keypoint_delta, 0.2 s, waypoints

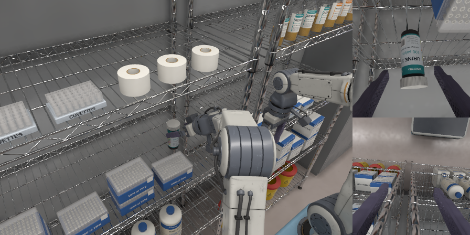R 314 588 612, 0 100 0, -81 0 -58, 80. L 12 610 710, -50 64 58, -76 0 -65, 80. Camera 711, 0 61 79, 100 -1 0

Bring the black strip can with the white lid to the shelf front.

R500500500 L482545519500500500500500500
